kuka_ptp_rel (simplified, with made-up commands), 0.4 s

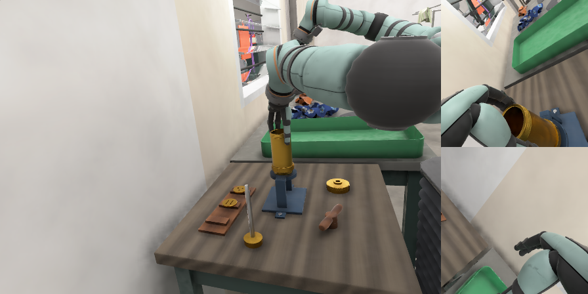R joints 108 91 -69 113 112 -91 78, 540 -278 294, 0 0 -100, 100 0 0, 81, tips 13 -10 103, 18 89 104, 3 90 105. L joints 99 54 -69 101 110 -67 26, 540 20 180, 0 1 -100, -45 89 1, 55, tips 13 -5 105, 18 -73 105, 3 -73 106. Torso joints 152. Camera 459 694 391, 32 -89 -31, -95 -29 -14

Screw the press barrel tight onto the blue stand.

R: PTP_REL {A1 -0.02, A2 -0.03, A3 -0.01, A4 -0.05, A5 -0.01, A6 0.02, A7 -0.04}
L: PTP_REL {A1 12.87, A2 -3.68, A3 -13.41, A4 7.45, A5 -15.91, A6 -16.21, A7 68.98}
L: GRIP(54.3)
